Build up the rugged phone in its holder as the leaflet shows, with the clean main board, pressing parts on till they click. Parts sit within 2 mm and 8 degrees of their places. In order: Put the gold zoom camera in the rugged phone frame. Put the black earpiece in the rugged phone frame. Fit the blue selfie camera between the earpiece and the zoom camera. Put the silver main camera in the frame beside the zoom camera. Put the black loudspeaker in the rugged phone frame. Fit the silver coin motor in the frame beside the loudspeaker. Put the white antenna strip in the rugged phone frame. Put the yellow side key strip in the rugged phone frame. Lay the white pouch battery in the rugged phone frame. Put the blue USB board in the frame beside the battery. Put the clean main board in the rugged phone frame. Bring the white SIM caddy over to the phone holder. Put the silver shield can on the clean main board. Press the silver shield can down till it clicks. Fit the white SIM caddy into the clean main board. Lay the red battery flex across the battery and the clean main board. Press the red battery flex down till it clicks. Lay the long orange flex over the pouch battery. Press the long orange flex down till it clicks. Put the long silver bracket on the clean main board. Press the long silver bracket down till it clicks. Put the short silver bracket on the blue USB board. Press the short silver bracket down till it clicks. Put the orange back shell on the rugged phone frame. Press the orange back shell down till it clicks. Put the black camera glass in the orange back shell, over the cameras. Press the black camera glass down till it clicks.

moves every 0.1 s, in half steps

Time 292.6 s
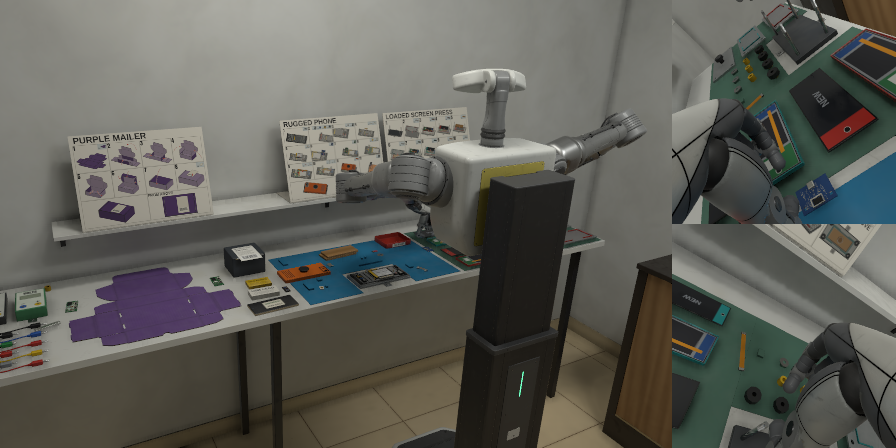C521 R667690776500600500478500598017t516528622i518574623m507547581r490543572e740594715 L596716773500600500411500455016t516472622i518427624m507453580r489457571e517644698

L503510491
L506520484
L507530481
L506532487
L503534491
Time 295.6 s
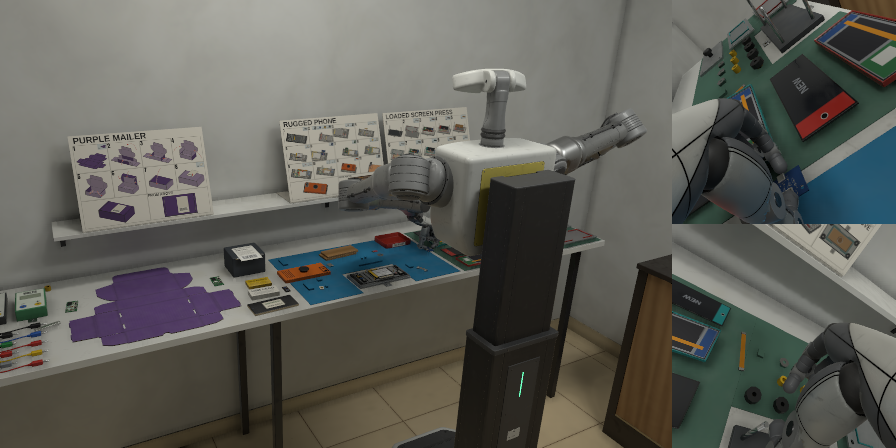C521 R667690776500600500478500598017t516528622i518574623m507547581r490543572e740594716 L597727770500600500411500455009t517468623i518431624m507453572r489455564e519650696

L493462490m500499498r500499498
L475452466
L453452440
L432462416
L423472402499498498500
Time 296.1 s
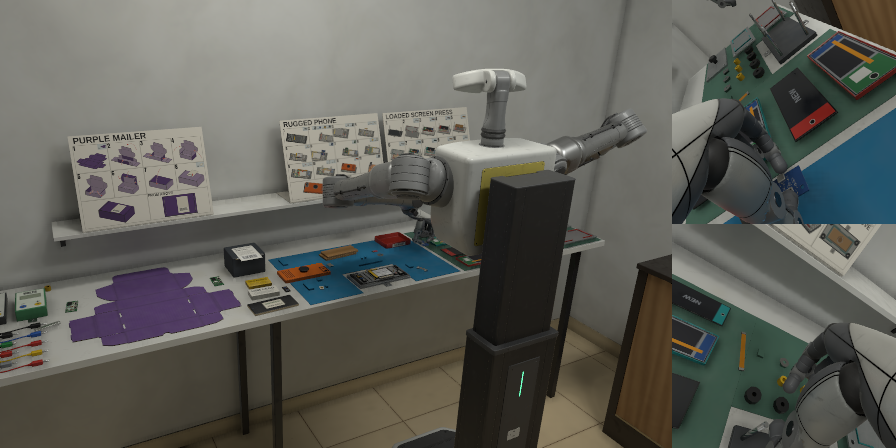C521 R667690776500600500478500598017t516528622i518574623m507547581r490543572e740594715 L589717759500600501411500455010t517468623i518431624m507452570r489454562e503646690

L418480396
L418486396e409488421
L418490396498500501500e416484417
L421492396498498501500e421482411
L427494405
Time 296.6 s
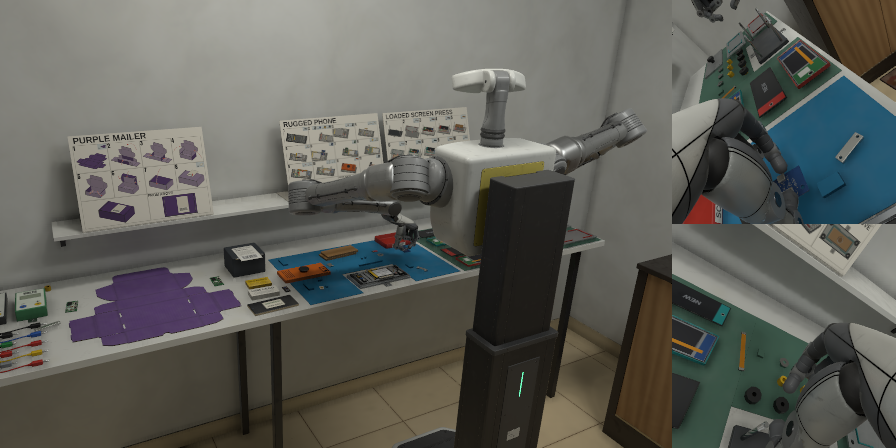C521 R667690776500600500478500598017t516528622i518574623m507547581r490543572e740594715 L568713733500600501412500453010t517468623i518431624m507452570r489454562e478644667

L435496416
L450498435497500499500
L466498456
L484500477497500499500
hold
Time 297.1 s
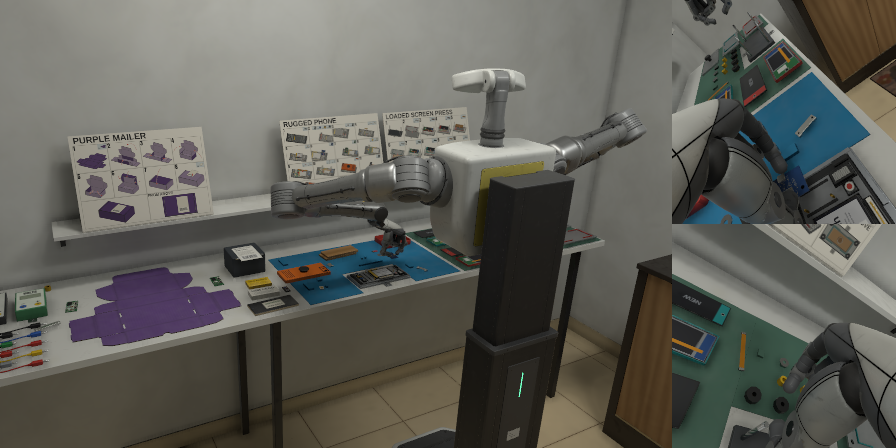C521 R667690776500600500478500598017t516528622i518574623m507547581r490543572e740594715 L556712718500600501412501452010t517468623i518431624m507452570r489454562e469641652

hold
hold
hold
hold
L498498497
L498500497
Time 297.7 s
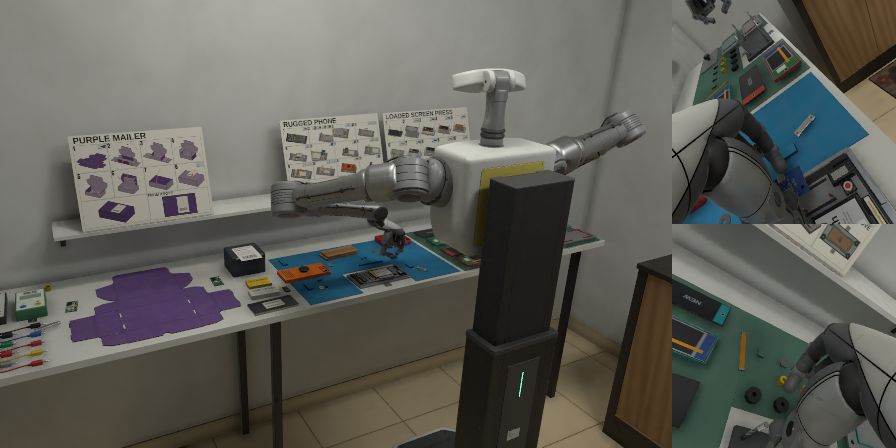C521 R666690776500600500478500598017t516528622i518574623m507547581r490543572e740594716 L556712718500600500412500452010t517468623i518431624m507452570r489454562e469640652

L498500497
hold
hold
L502506492
L504516485
L508526483500502500500
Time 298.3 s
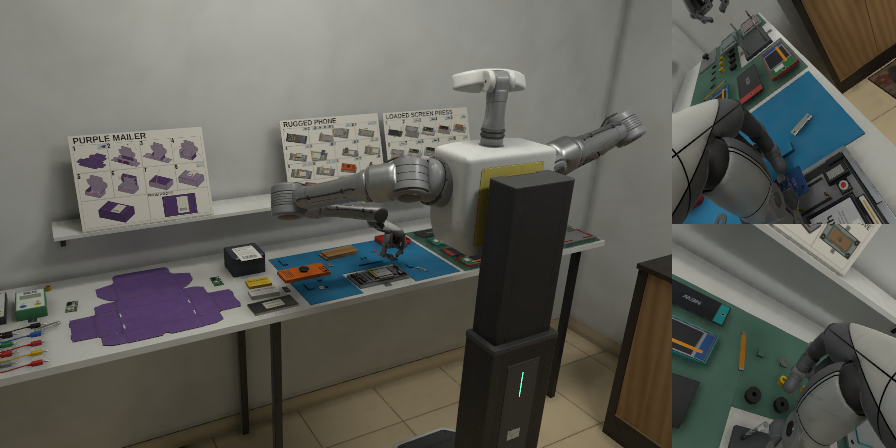C521 R667690776500600500478500598017t516528622i518574623m507547581r490543572e740594715 L557714717500600500412500452010t517468623i518431624m507452570r489454562e469642651

L506530484
L503528491
L501524494
L501518497
L499512498
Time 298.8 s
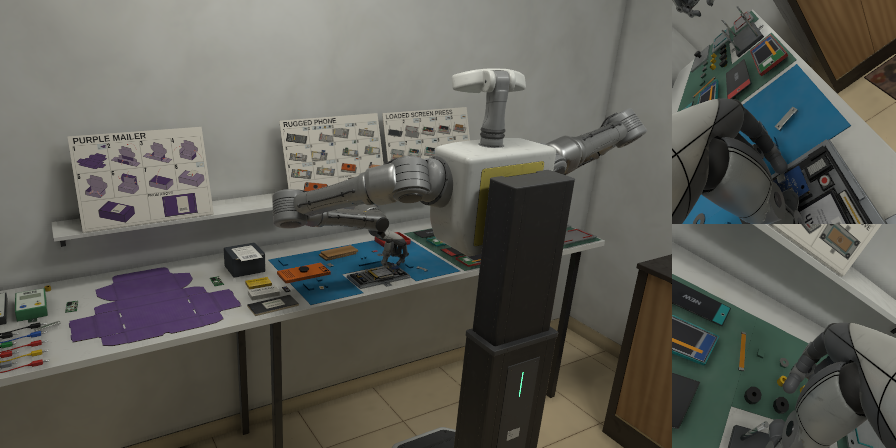C521 R667690776500600500478500598017t516528622i518574623m507547581r490543572e740594715 L558721715500600500412500453010t517468623i518431624m507452570r489454562e471647650

L499506498
L499502498
L499500498
hold
L498498497
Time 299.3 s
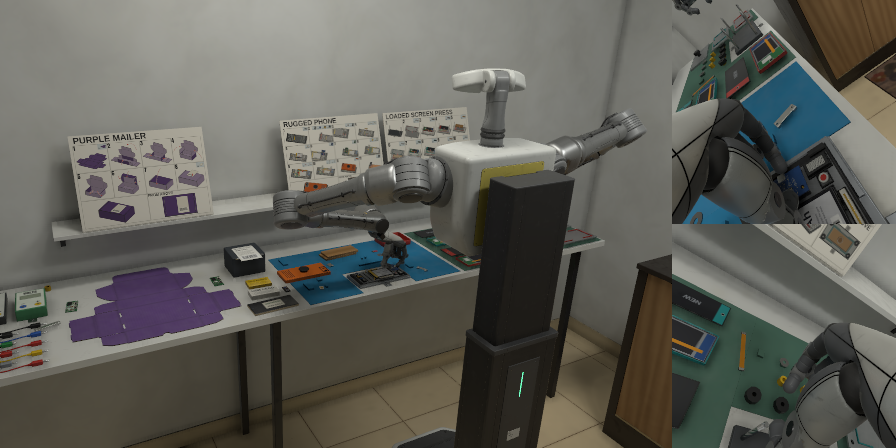C521 R667690776500600500478500598017t516528622i518574623m507547581r490543572e740594716 L557722715500600500412500453010t517468623i518431624m507452570r489454562e471648650

L499498496
hold
L501500494
L501500497
hold
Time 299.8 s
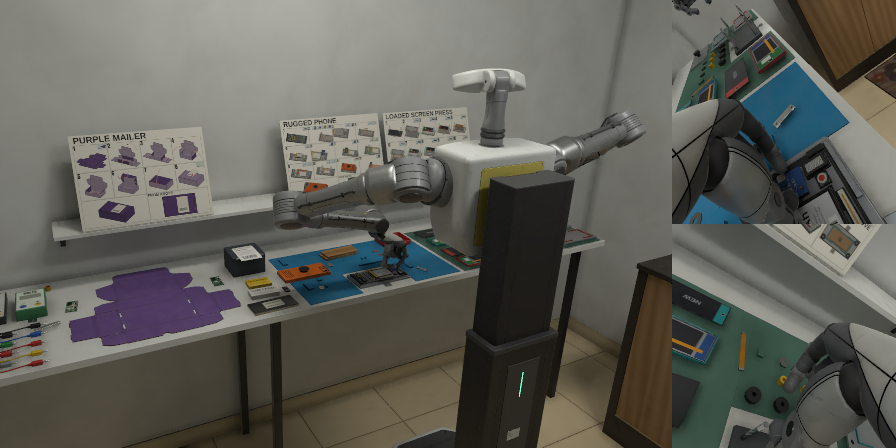C521 R667690776500600500478500598017t516528622i518574623m507547581r490543572e740594716 L558722715500600500412500453010t517468623i518431624m507452570r489454562e471648650

hold
L499498498
hold
L499500498
hold
hold
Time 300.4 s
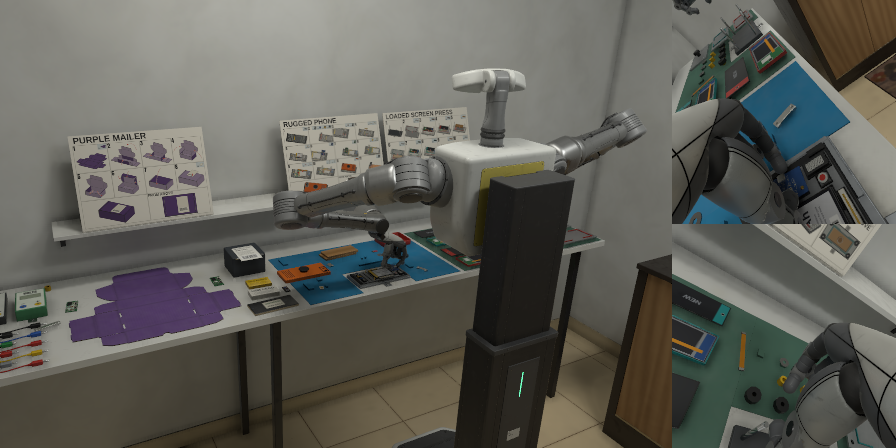C521 R667690776500600500478500598017t516528622i518574623m507547581r490543572e740594716 L557722715500600500412500453010t517468623i518431624m507452570r489454562e471648650

hold
L499498498501494502500
L499498498501490502500
L499500496500498500500
L499500496502508499500
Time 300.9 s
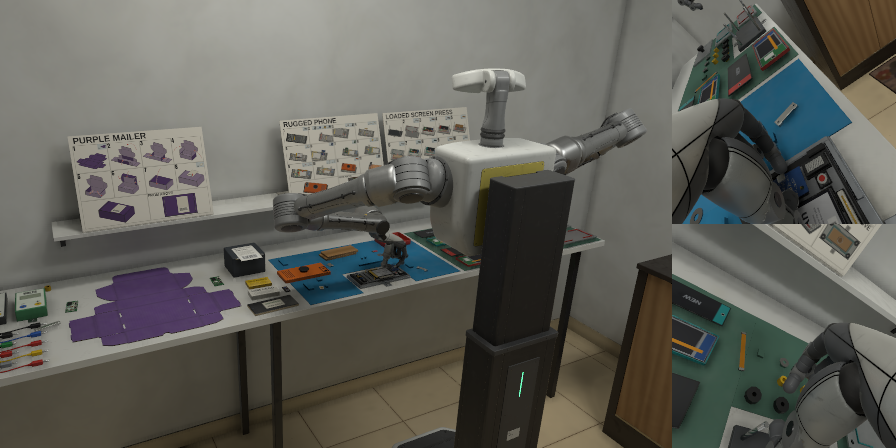C521 R667690776500600500478500598017t516528622i518574623m507547581r490543572e740594716 L557722715500600500413500451010t517468623i518431624m507452570r489454562e471649649

L499500498502512499500
L499500498500512500500
L499500498500504500500
L499498498500494500500
L499500496500492500500
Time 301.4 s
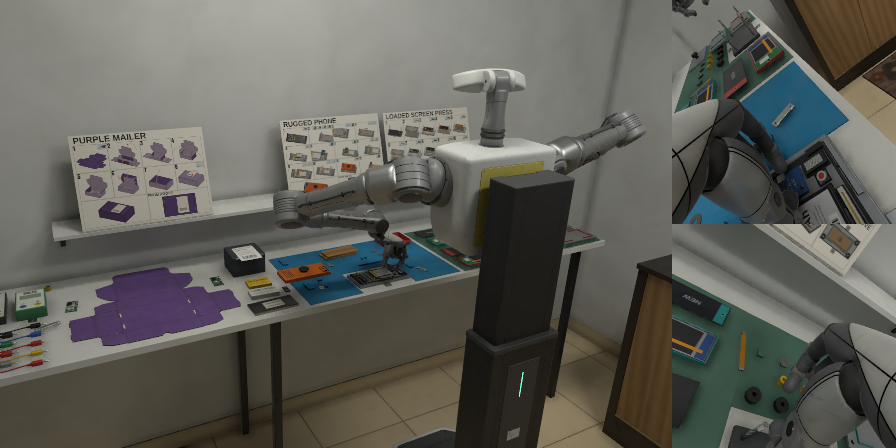C521 R667690777500600500478500598017t516528622i518574623m507547581r490543572e740594716 L557723715500600500411500455010t517467623i518431624m507452570r489454562e471648650

hold
L501502497
L501502497
L501502497
hold
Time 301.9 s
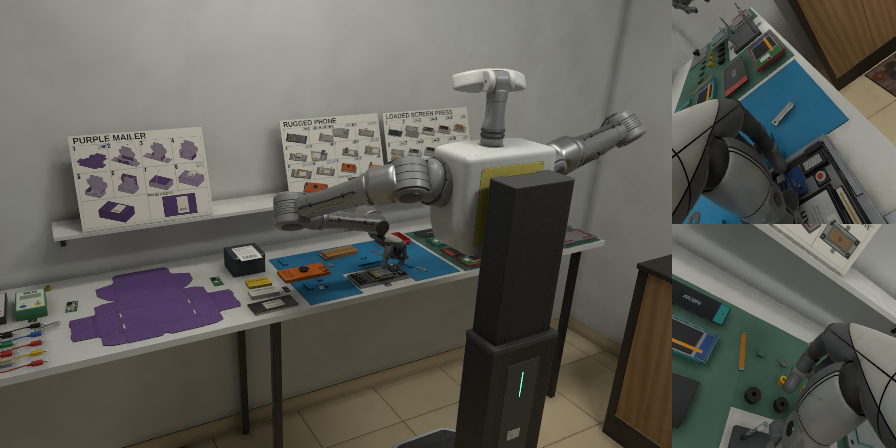C521 R667690776500600500478500598017t516528622i518574623m507547581r490543572e740594716 L557723715500600500412500453010t517467623i518431624m507452570r489454562e471649649

hold
hold
Lt501497499i501503499
Lt500499500i500501500
Lt500501500i500499500
hold
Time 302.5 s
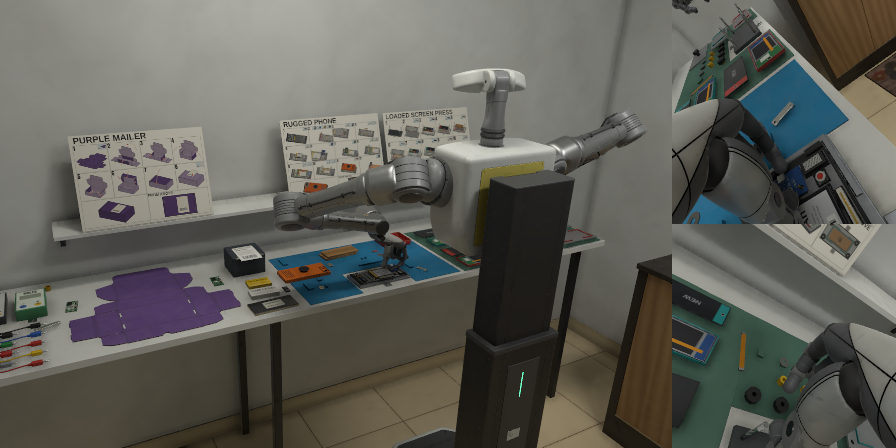C521 R667690776500600500478500598017t516528622i518574623m507547581r490543572e740594716 L558723715500600500412500453010t517468623i518431624m507452570r489454562e471649649

Lt500502500i500498500
Lm500501504r500501504
L499494498m500500506r500501506
L499484498i500500499m500500506
L497468499m500500505r500501504
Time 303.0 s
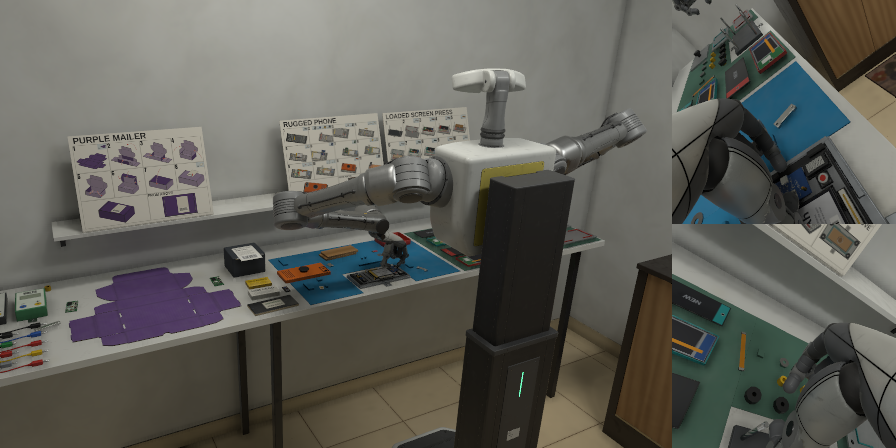C521 R667690776500600500478500598017t516528622i518574623m507547581r490543572e740594715 L558722715500600500412500453012t516469623i518429624m507452576r489456567e471648650

L494456506r500501503
L492454513m500500503r500501503
L491460516
L492474513t500499499
L495488503
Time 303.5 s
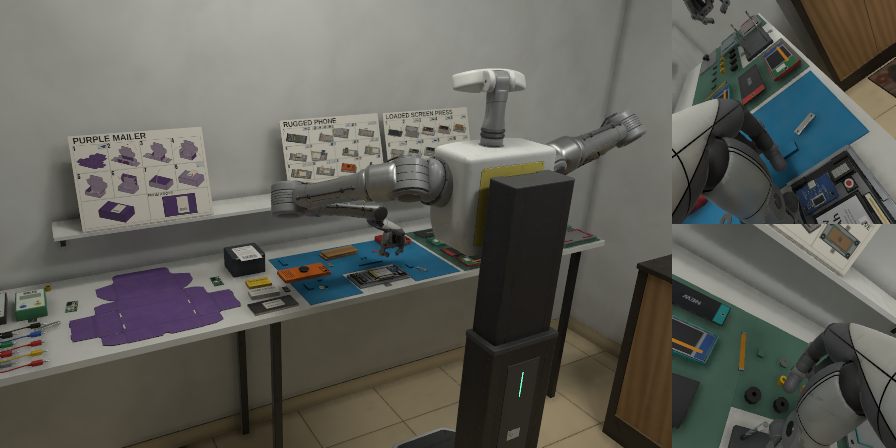C521 R667690776500600500478500598017t516528622i518574623m507547581r490543572e740594716 L556712719500600500412500453012t516469623i518429624m507453580r489457571e469640652

hold
hold
hold
L491482497500498500500t499504500i499497500
L481464496500494500500t499508500i499493500
L457452490500488500500t498510500i498491500
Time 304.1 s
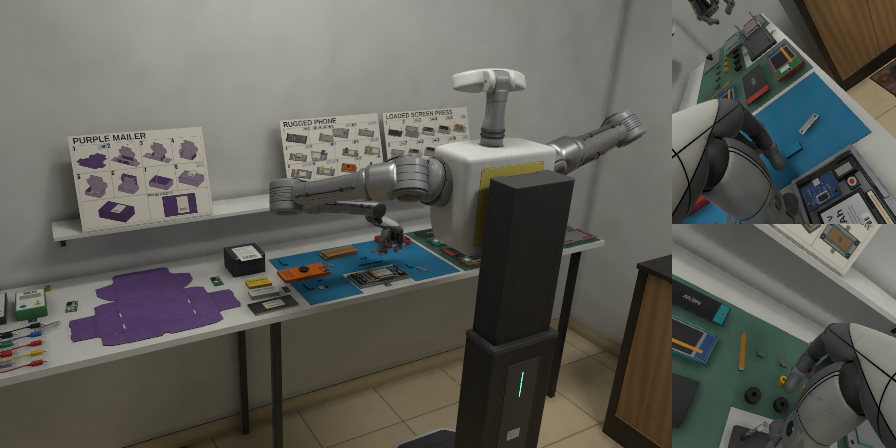C521 R667690777500600500478500598017t516528622i518574623m507547581r490543572e740594715 L554709719500600500413500452016t516472622i517426624m507453580r489457571e467637651

L434450484500482500500i499494500
L410456481500474500500e463442431
L396464481499470498500e467442421
L389470481499468498500
L387476479500468500500
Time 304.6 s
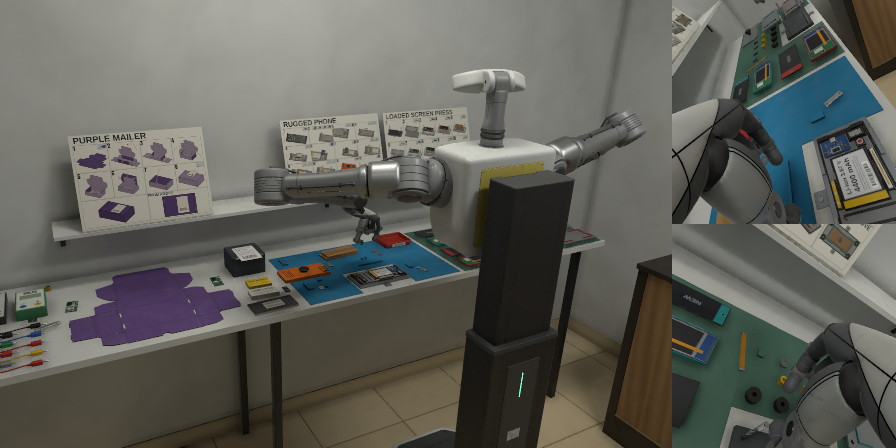C521 R666690776500600500478500598017t516528622i518574623m507547581r490543572e740594715 L534699715500600500424500435026t515479622i517420624m507452580r489457571e459624632

L386482477500466500500
L386486477498466501500
L385488478499468503500
L385490478501468502500
L386494480500466500500
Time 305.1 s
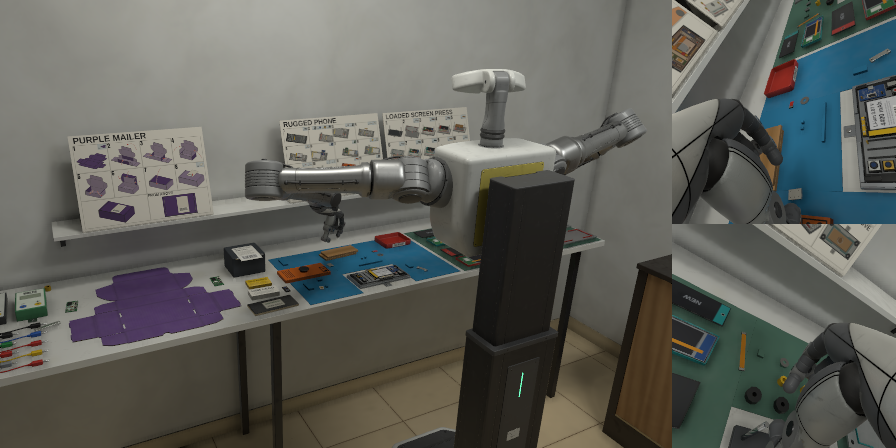C521 R666690776500600500478500598017t516528622i518574623m507547581r490543572e740594715 L500694709500600500450500414027t515479622i517420624m507452580r489457571e457613611

L387496479500466500500
L386498480499466503500
L386502477499468503500
L386502477500468500500e504478478
L385504478500466500500
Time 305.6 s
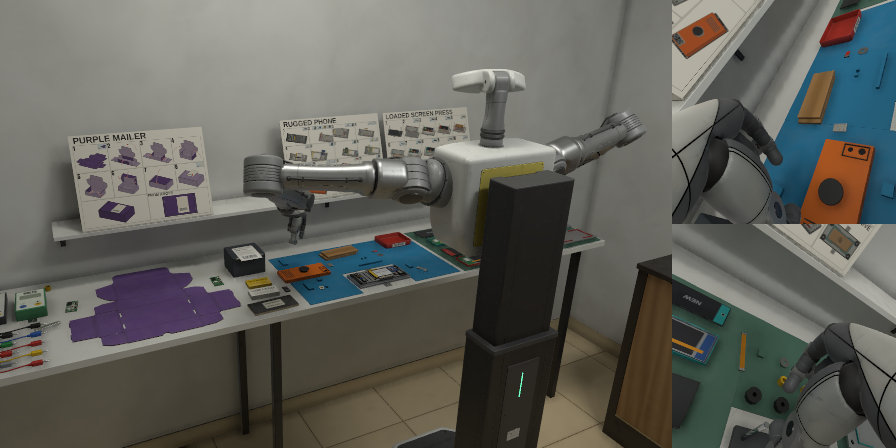C521 R666690776500600500478500598017t516528622i518574623m507547581r490543572e740594716 L470695704501600500478500402027t515479622i517420624m507452580r489457571e458607600

L385506478501466502500
L387510479499466503500
L387512479499466503500
L387516479501468502500
L387520479501468502500
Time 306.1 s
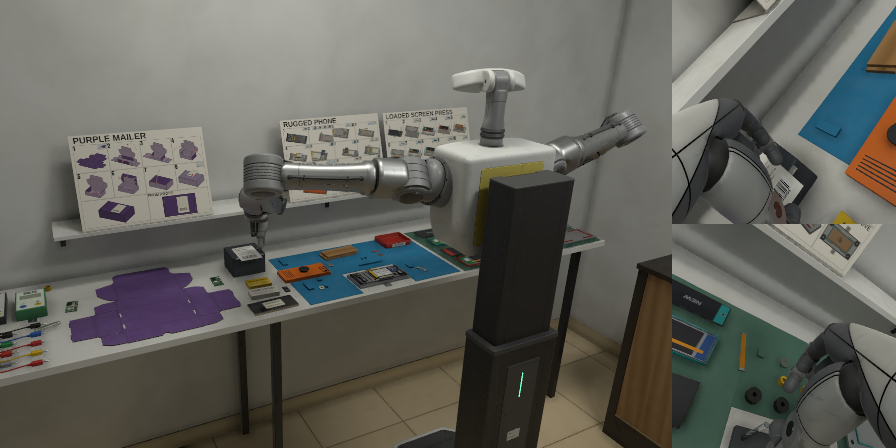C521 R666690776500600500478500598017t516528622i518574623m507547581r490543572e740594716 L440698699501600500508500400027t515479622i517420624m507452580r489457571e459607597

L389526481499466503500
L391532481498466501500
L396540481498470501500e496534529
L410548483499474503500e496538534
L426552487501478504500e496542537
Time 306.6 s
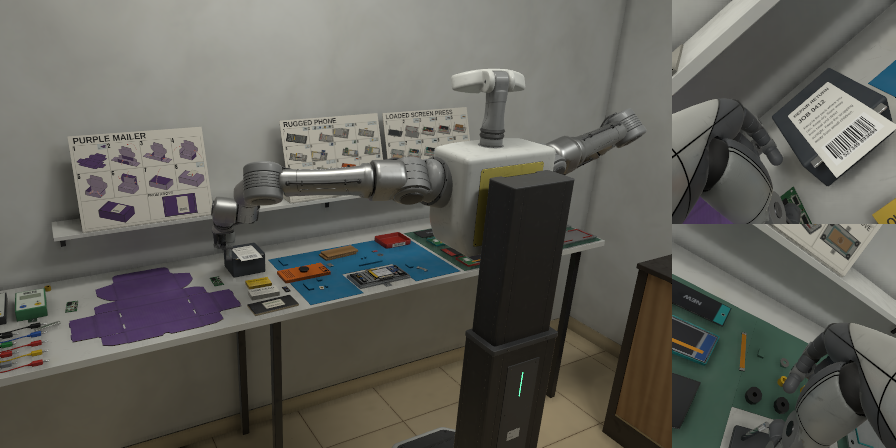C521 R666690776500600500478500598017t516528622i518574623m507547581r490543572e740594716 L414706694501600500534499406027t515479622i517420624m507452580r489457571e458614603

L456550491499486503500e498540530
L478544496501494502500
L494526499501498502500
L499508498
hold
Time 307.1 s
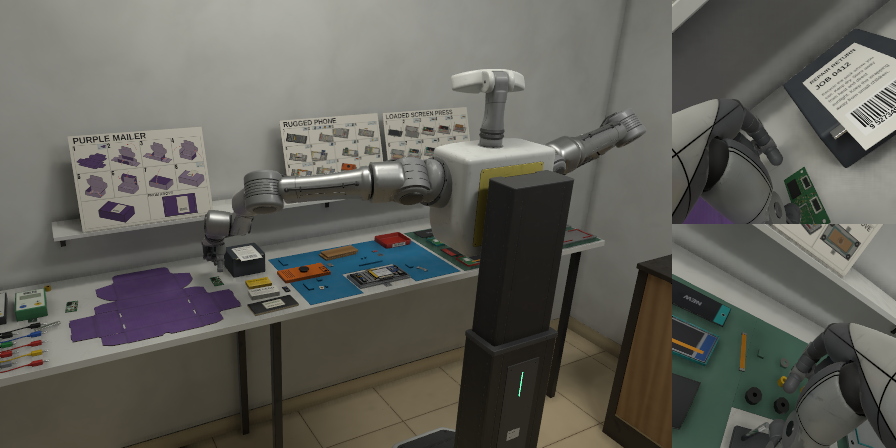C521 R666690776500600500478500598017t516528622i518574623m507547581r490543572e740594715 L405716693501600500542500409027t515479622i517420624m507452580r489457571e457620607

hold
hold
hold
L504498499
L506496501
hold
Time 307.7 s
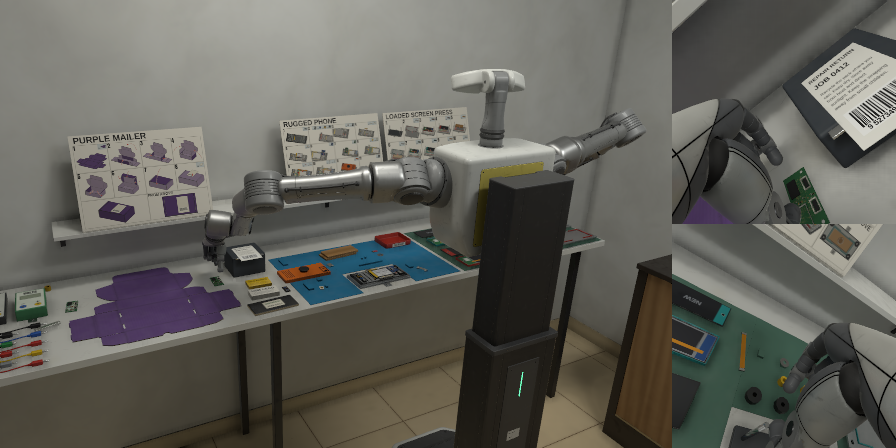C521 R666690776500600500478500598017t516528622i518574623m507547581r490543572e740594715 L405716693500600500542500409027t515479622i517420624m507452580r489457571e457620607

hold
hold
L504512502500498500500
L505524504
L507534503
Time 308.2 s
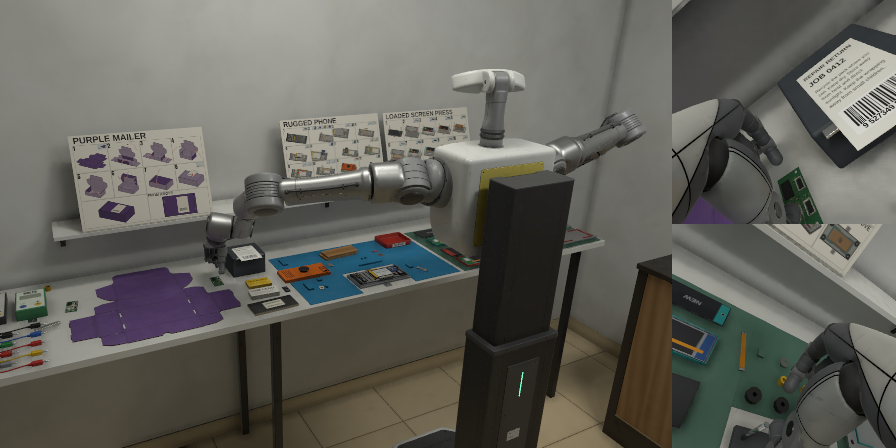C521 R666690776500600500478500598017t516528622i518574623m507547581r490543572e740594715 L406719694500600500543500410027t515479622i517420624m507452580r489457571e458622608

L506536501
L506536501498498501500
L502528499
L502520499501500502500
L501512497
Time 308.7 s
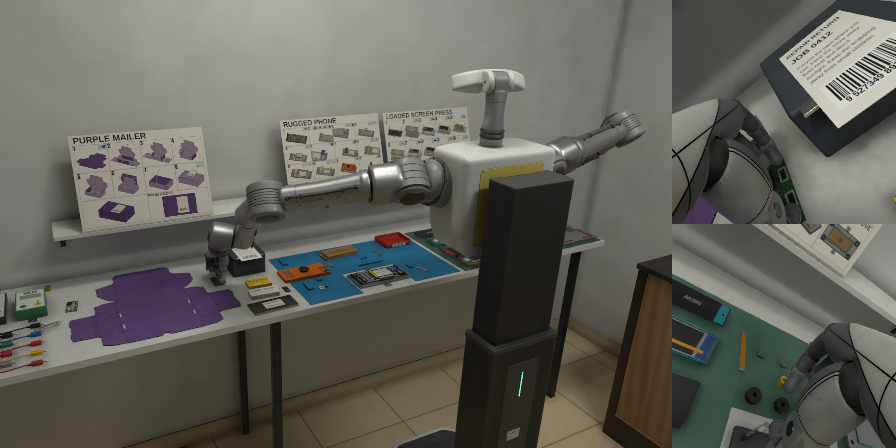C521 R666690776500600500478500598017t516528622i518574623m507547581r490543572e740594715 L406727694500600500543500410027t515479622i517420624m507452580r489457571e458628610

L502506499
hold
Li500499500
hold
Lt500498500i500501500
Lt501495500i501504500
hold
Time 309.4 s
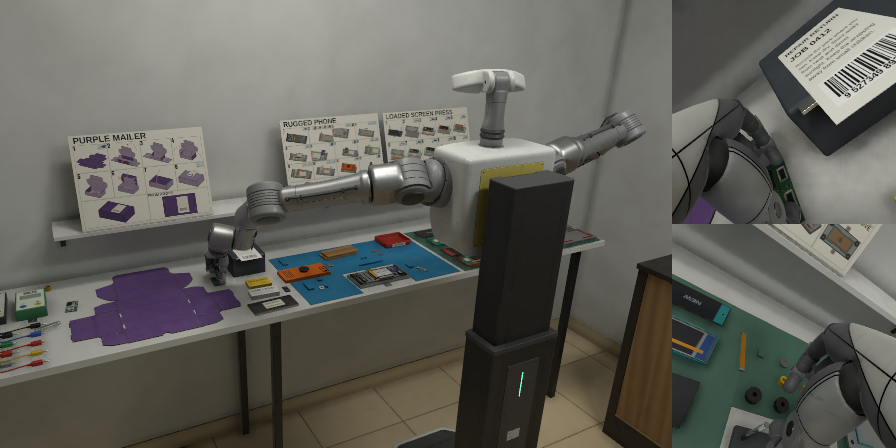C521 R666690776500600500478500598017t516528622i518574623m507547581r490543572e740594715 L406728694500600500543500410024t515477622i517421623m507452580r489457571e458629610

Lt501496501i501504501
Lt500501500i500504501
Lt500499500i499500500
Lt500496499i500502499m500501499r500500499
Lt500494499i500503499m500500496r500500497
hold
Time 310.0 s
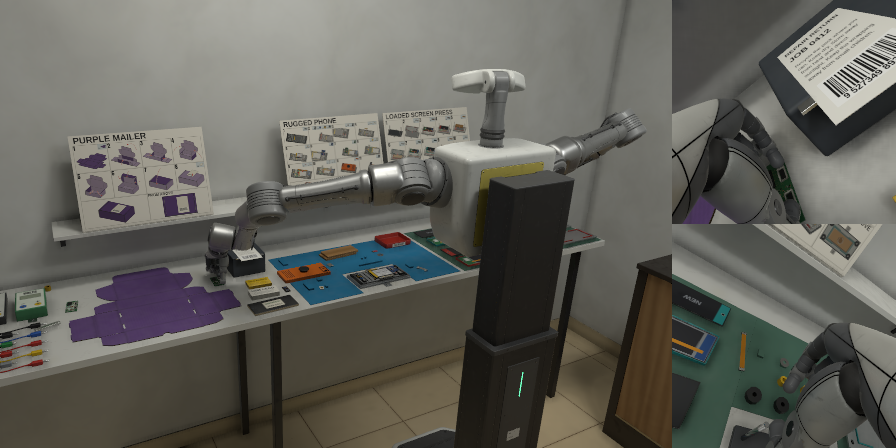C521 R666690776500600500478500598017t516528622i518574623m507547581r490543572e740594715 L406728694500600500543500410021t515476622i517424623m507453579r489457570e458629610

Lt500495499m500500497r500500497
Lt500495499m500500497r500500497
Lt500495499m500500497r500500497
hold
L502498499t500495499m500500497r500499497
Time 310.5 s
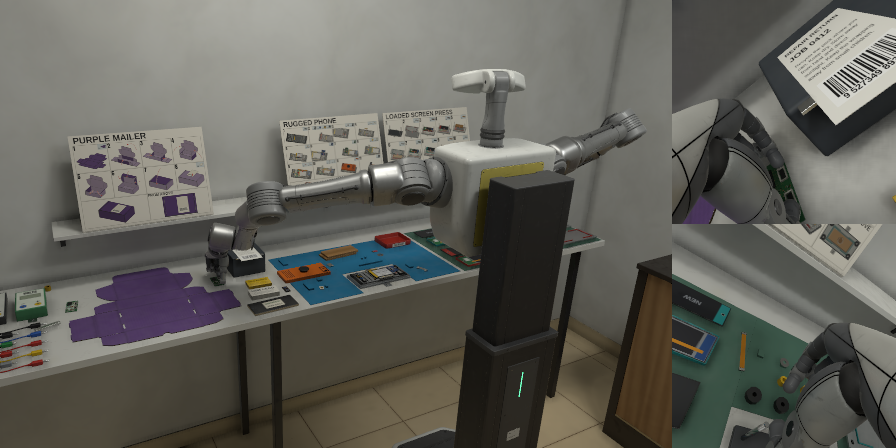C521 R666690776500600500478500598017t516528622i518574623m507547581r490543572e740594715 L406728694500600500543500410021t515476622i517424623m507453573r489457565e458629610

L503484493
L508468483t500495499i501505499m500500497r500499498
L527456458
L553456436t500495499m500499499r500498499
L584458432
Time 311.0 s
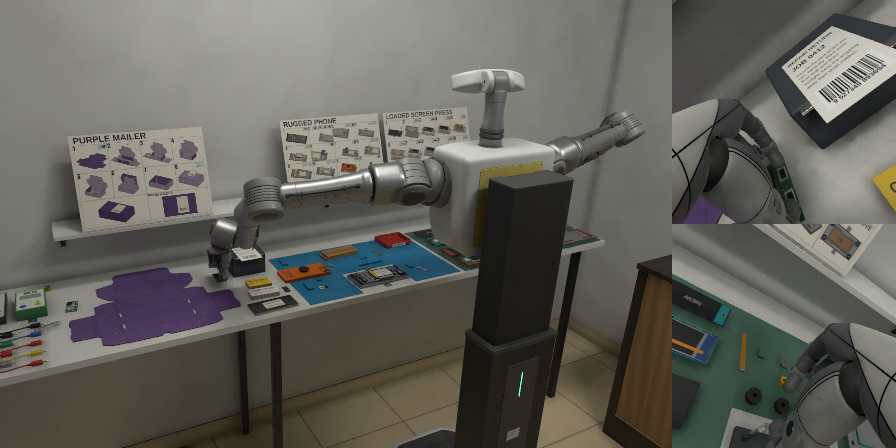C521 R666690776500600500478500598017t516528622i518574623m507547581r490543572e740594715 L412720687499600500543500410021t515475622i518424624m507452570r489455562e459623598

L608462445
L624468466501500497500
L630476483
L634482495
L634486502501500497500
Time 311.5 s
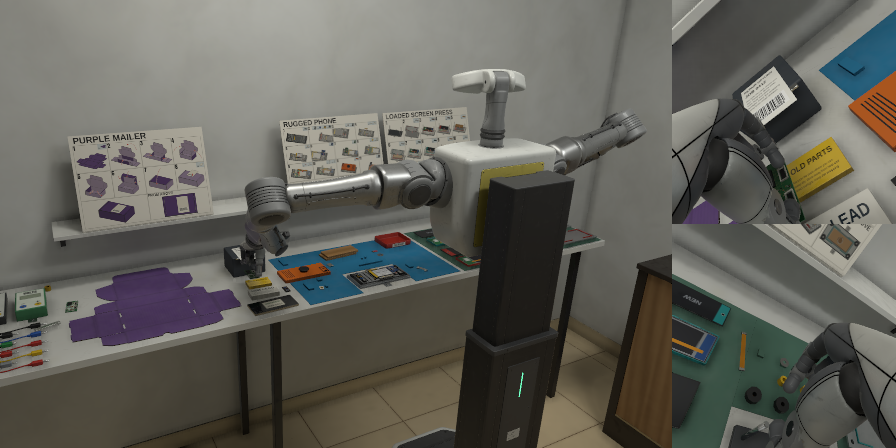C521 R666690776500600500478500598017t516528622i518574623m507547581r490543572e740595715 L439713679499600500544500410021t515475622i518424624m507452570r489454562e463618580

L634488509e504520492
L633490515e500530507
L631492521499500498500
L632496525
L630496529
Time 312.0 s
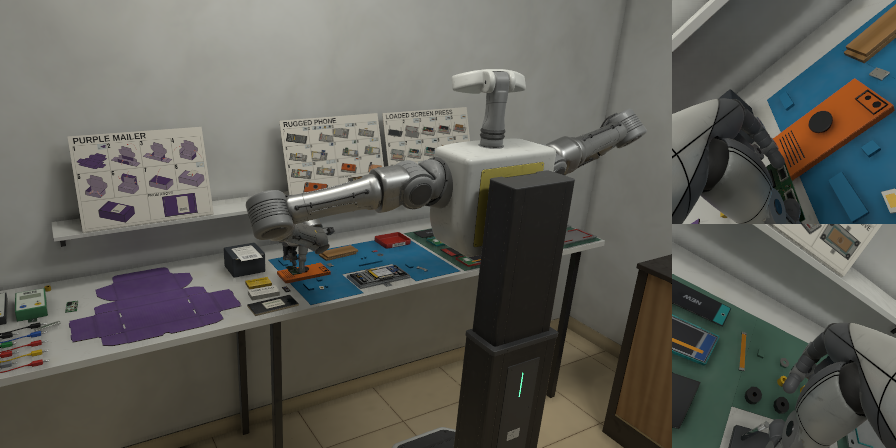C521 R666690776500600500478500598017t516528622i518574623m507547581r490543572e740595716 L477710684499600500545500410021t515475622i518424624m507452570r489454562e464629581

L628498530500500500500
L628500533e513604566
L627502535499498498500e520610580
L625502537e532614592
L623504536e544612598
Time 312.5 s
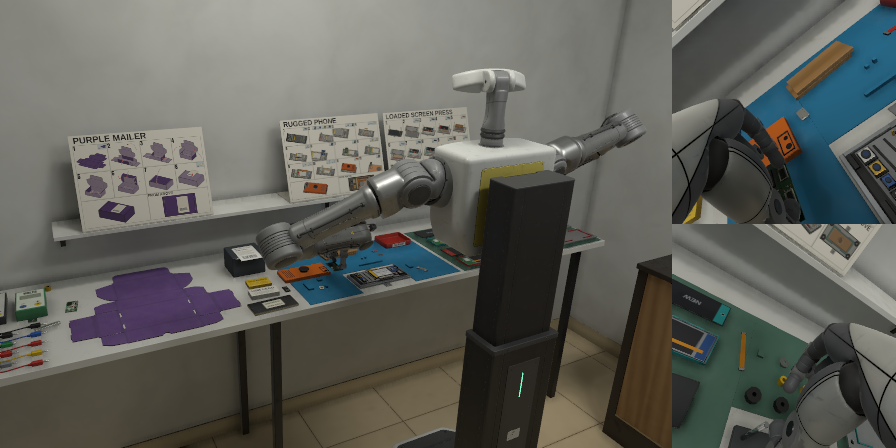C521 R666690776500600500478500598017t516528622i518574623m507547581r490543572e740595716 L510711693500600500546500411021t515475622i518424624m507452570r489454562e469657599

L613504535e549598599
L599506533500500500500e551582591
L573508523e543558568
L549506516e533536545
L525504505e517518522
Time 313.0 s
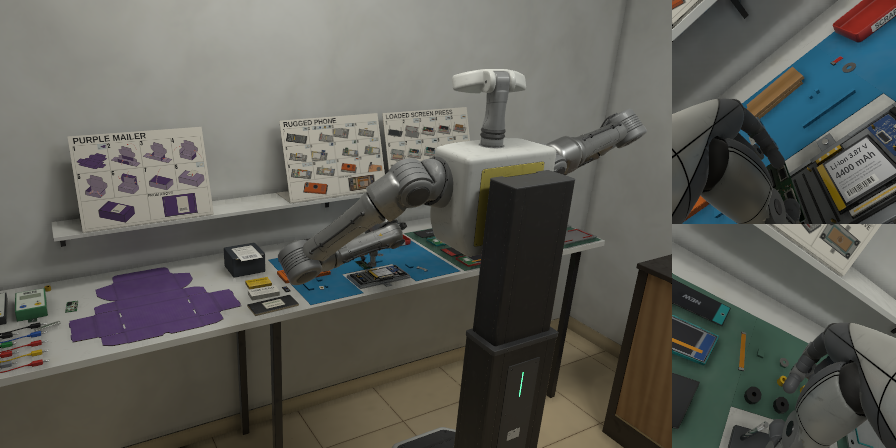C521 R667690777500600500478500598017t516528622i518574623m507547581r490543572e740594716 L533712701500600500546500411021t515475622i518424624m507452570r489454562e480676618

hold
hold
hold
hold
hold
L498500497
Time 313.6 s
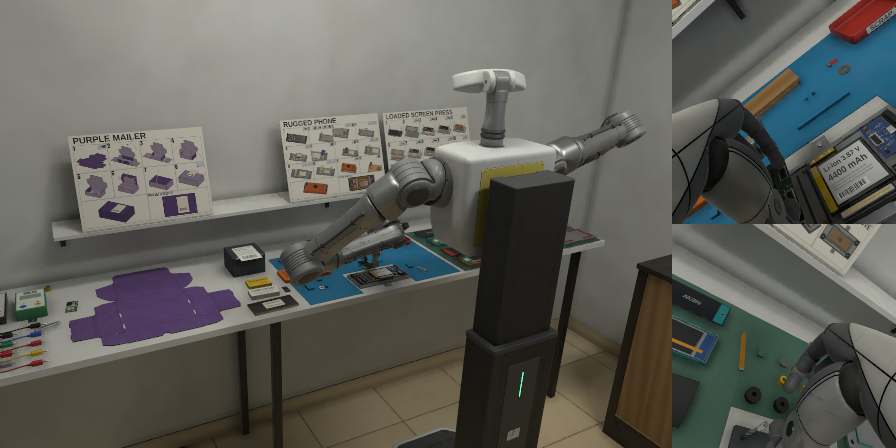C521 R667690776500600500478500598017t516528622i518574623m507547581r490543572e740594716 L534713701500600500546500411021t515475622i518424624m507452570r489454562e481677619

hold
L498500497
hold
hold
L503508501
L508518502500502500500
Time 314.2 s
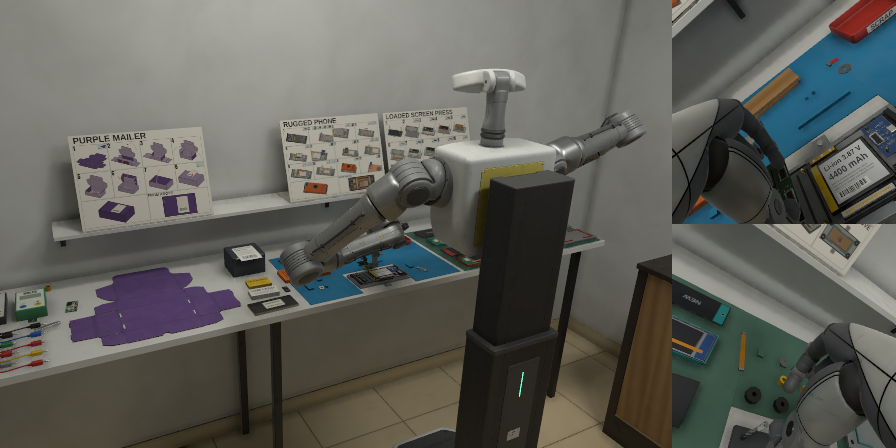C521 R667690776500600500478500598017t516528622i518574623m507547581r490543572e740594716 L534713701500600500546500411021t515475622i518424624m507452570r489454562e481677619

L508526502
L507528503
L503526501502502499500
L501522497
L501516497
